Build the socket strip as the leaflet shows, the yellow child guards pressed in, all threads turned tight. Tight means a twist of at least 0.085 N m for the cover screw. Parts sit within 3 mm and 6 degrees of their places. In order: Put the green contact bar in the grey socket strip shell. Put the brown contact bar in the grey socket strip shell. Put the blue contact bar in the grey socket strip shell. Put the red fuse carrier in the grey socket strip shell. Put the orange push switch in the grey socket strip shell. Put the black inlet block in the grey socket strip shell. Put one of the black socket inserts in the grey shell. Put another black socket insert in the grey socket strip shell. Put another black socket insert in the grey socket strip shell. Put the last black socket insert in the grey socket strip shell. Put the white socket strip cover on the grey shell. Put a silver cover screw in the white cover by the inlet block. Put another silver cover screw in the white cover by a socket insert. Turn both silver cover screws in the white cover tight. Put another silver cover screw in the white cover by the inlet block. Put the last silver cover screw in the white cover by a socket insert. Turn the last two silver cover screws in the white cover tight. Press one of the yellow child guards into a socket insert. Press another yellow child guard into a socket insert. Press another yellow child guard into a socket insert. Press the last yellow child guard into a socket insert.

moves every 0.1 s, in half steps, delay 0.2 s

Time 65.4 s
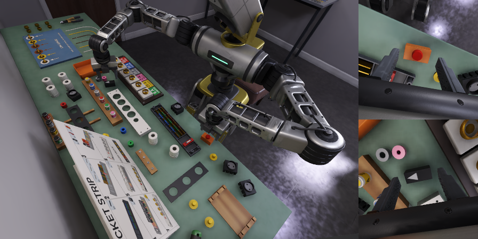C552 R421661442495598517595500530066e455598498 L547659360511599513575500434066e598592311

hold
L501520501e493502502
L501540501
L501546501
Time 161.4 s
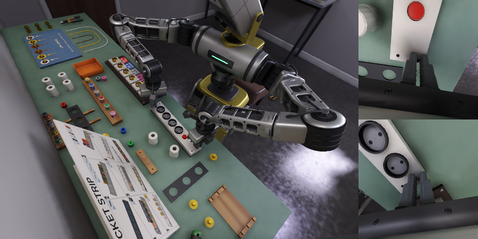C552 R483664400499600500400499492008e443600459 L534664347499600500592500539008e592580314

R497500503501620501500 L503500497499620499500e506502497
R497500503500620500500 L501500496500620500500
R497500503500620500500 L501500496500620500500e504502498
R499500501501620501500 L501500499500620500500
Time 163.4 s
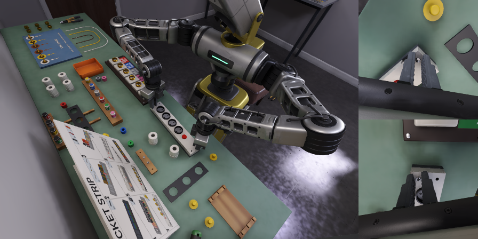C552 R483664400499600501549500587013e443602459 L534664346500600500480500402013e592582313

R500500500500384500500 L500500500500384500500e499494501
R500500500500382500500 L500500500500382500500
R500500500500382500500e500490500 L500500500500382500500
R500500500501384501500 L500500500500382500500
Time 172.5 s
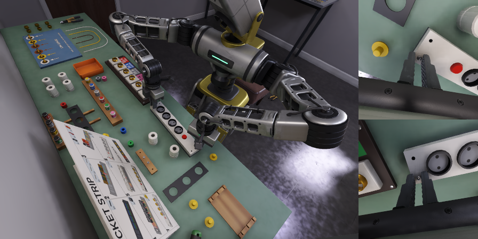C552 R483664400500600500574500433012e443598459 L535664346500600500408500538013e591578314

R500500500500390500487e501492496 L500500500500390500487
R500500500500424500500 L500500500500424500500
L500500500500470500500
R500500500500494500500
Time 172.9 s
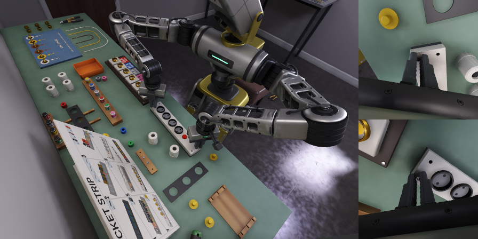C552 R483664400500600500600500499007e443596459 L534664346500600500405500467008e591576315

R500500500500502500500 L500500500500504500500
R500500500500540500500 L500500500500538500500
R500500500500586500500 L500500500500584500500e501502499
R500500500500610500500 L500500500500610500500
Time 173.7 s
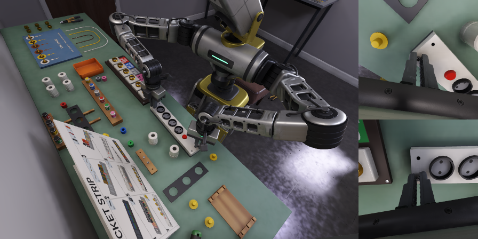C552 R483664400500600500561500420007e443598459 L534664346500600501417499555008e591578314

R499500501500616500500 L501500499499616499500e501504499
R499500501499616501500 L501500499499616499500
R497500503499616501500e500500503 L501500499499616499500e501500499
R497500503500618500500 L501500499500616500500
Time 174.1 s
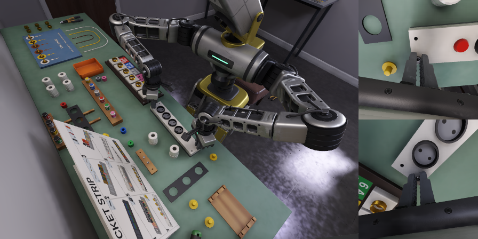C552 R483664400500600499479499402007e443599459 L534664347500600501488499599008e591579314

R497500503500618500500 L501500499500618500500e504500498
R497500503500616500500 L503500497500618500500
R497500503500616500500 L503500497499616499500
R497500503499616501500e500500500 L503500497499616499500e501504499
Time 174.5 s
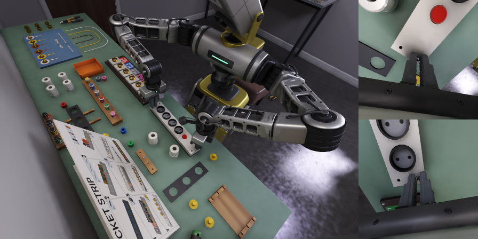C552 R483664400500600500412500452007e443600459 L534664347500600501568500574008e592580314

R497500503499616501500 L503500497500616500500
R499500501500618500500 L503500497500618500500e503502500
R499502501500618500500 L504500498500618500500
R499502501500616500500 L503500500500616500500
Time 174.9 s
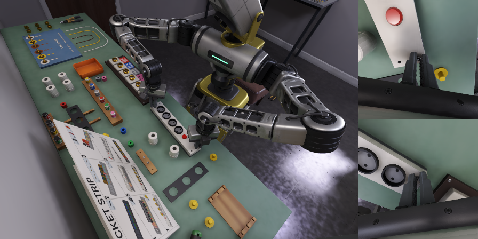C552 R483664400500600500406500535007e443600459 L534664346500600500600500497008e592581313

R499502501500616500500e500502500 L503500500499616499500e501502499
R499502501500618500500 L501500499499618499500
R499502501500618500500 L501502499500618500500e500502500
R500502503500616500500 L501502499500616500500
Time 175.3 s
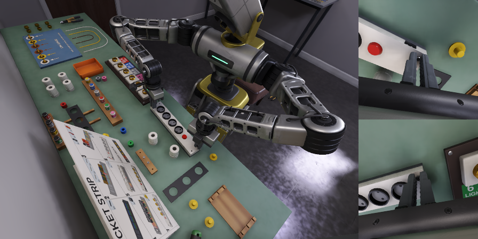C552 R483664400500600500465500594008e443601460 L534664347500600500563500422008e592582313

R501502501500614500500 L501502499499614501500
R501502501500578500500 L501502499500580500500e499500501
R500502500500532500500 L500502500500534500500
hold
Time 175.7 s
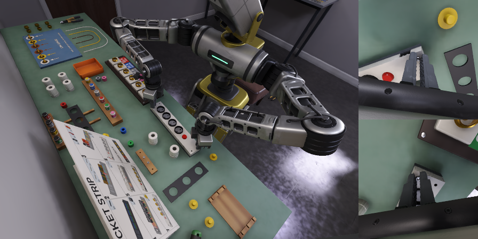C552 R483664400499600500538500592007e443603460 L534664346500600501492500400008e593583313

hold
L500502500500526500500
L500502500500548500500
L500502500500538500500
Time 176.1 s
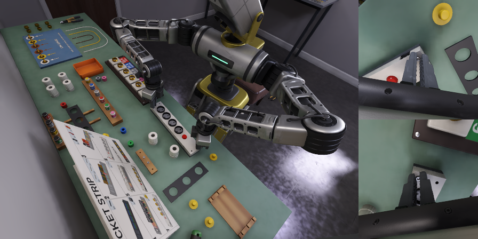C552 R483664400500600500541500591007e443603460 L534664346500600500482500402008e593582313

hold
hold
hold
R500502500500500500510 L500502500500500500510
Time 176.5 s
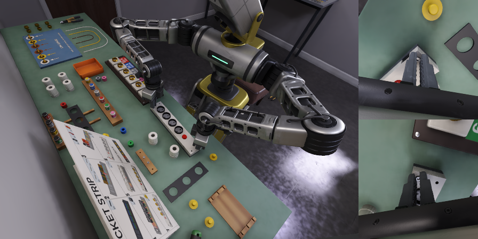C552 R483664400500600500541500591007e443603460 L535664346500600500466500406008e593583313

R500502500500500500506 L500502500500500500506
hold
hold
R499490499 L499490501
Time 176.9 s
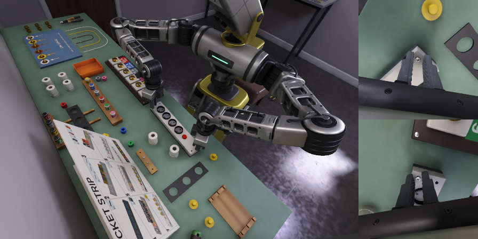C552 R483664400500600500541500591013e443603460 L534664346500600500466500406017e593583313

R499472499 L499472501
R498454485500486500500e498472485 L494454497500484500500
R494446462500462500500 L484448493500458500500
R489452438500442500500 L474458490500438500509e489472509
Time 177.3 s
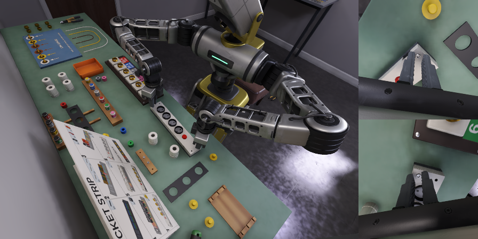C552 R483659399500600500538500593013e443600459 L534659346500600500470500405014e594580313

R486468427500432500500 L468474490500430500500e478476509
R489484432500436500500 L467488488500426500500e476484508
R491494448500450500500 L467496488500424500500e475492507
R495498468500470500500 L467498488500424500500e475494507
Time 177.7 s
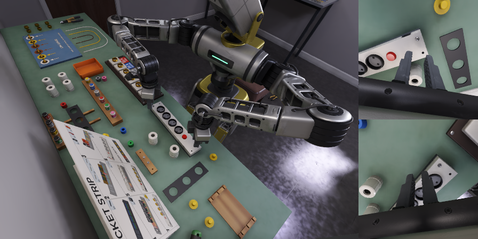C552 R480651385500600500494500600013e443596447 L528652344500600500519500402023e590576315

L468498490500424500500e475494507
L468500487500424500500e476492508
L468500487500424500500e475492509
L467500488500424500500e475494509
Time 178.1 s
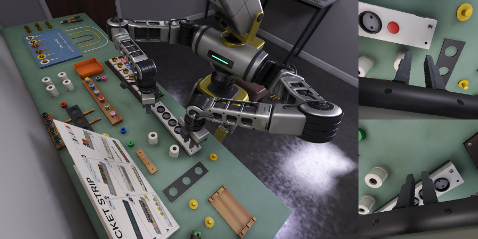C552 R480651381500600500480500598013e444596444 L521652341500600500569500428023e585574317

R499500499500498500500 L468500490499424501500e475494509
L468500490499424501500e474494511
R500500500 L468500487500424500500e474494511
L468500487500424500500e472496512
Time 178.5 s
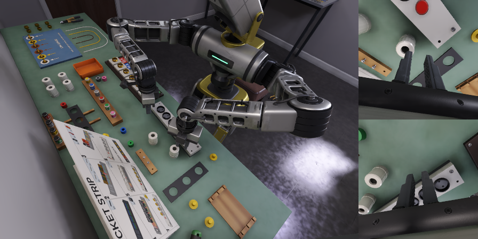C552 R479651381500600500480500598013e444596444 L514652339500600500597500476023e579573319

L468500490500424500500e475496512
L468500490500424500500e474496514
L467500488500424500500e472494515
L467500488500424500500e472496515
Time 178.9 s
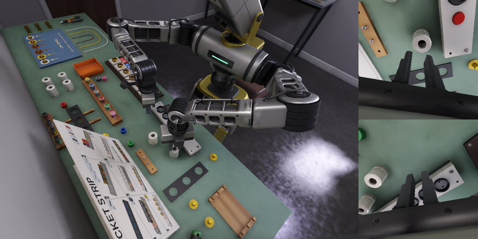C552 R479651381500600500480500598013e444596444 L507652336500600500595500532023e573572322

L467500488499424501500e475496515
L470502488499424501500e475498515
L470500488500424500500e474498517
L468498487500424500500e472500518
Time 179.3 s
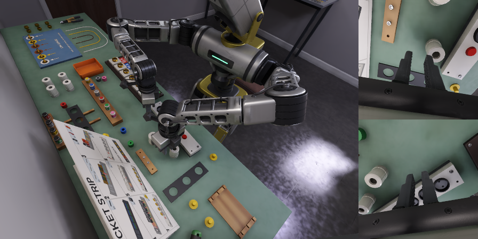C552 R479651381500600500480500598013e444596444 L500652334500600500562500578023e567571325

L467500488500424500500e472502518
L468500490501424501500e472502518
L468502490500424500500e475510515
L467504488499424501500e476522508
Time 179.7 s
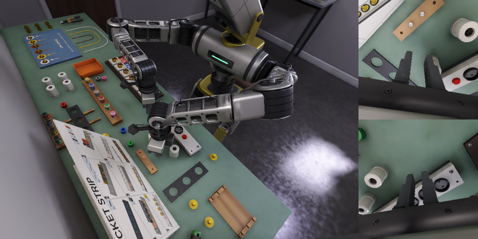C552 R479651381500600500480500598013e444596444 L493652331500600501510499599023e561572329

L467508488499424501500e474522511
L470518488500428500500
L474536490500434500500e473538508
L481544494500452500500e485540502
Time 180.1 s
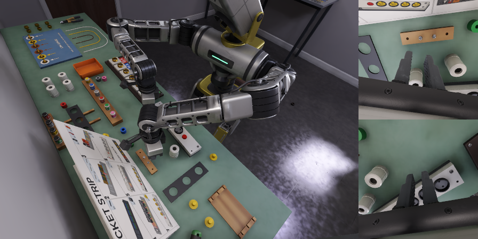C552 R480651381500600500480500598013e444596444 L486654329500600500456500590023e555576332

L490542496499478501500
L496528499
L500514500
hold
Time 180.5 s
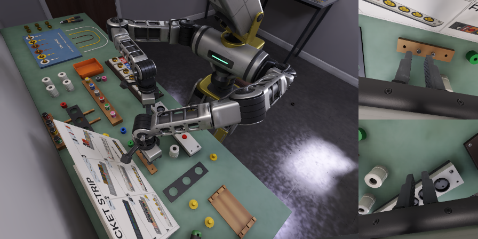C552 R479651381500600500480500598013e444596444 L484662328500600500437500578023e552583332

hold
hold
L499510501
L497524500
L497528500
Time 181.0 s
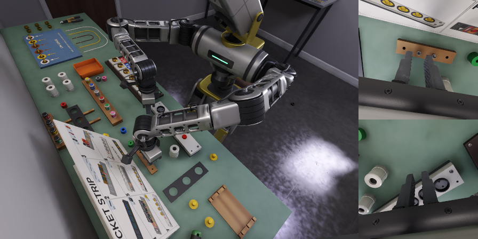C552 R479651381500600500480500598013e444596444 L484663328500600500437500578023e552584332

L500524500
L501514501
hold
hold
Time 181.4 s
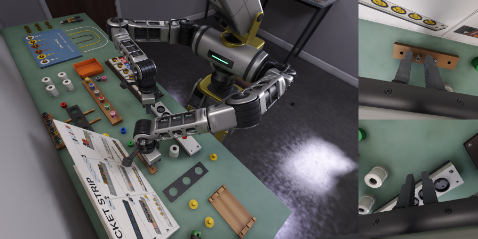C552 R479651381500600500480500598013e444596444 L484668328500600500437500578023e551587332

L500500500501500501478
hold
hold
hold
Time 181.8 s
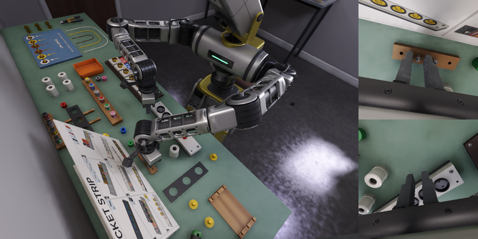C552 R479651381500600500480500598013e444596444 L484668328499600500437499578008e551587332

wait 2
R501500490500480500509 L500480500
R501500479500458500500 L500456500500498500500
R499500469500438500500 L506430500500494500500
R499502466500428500500 L517418502501486499500
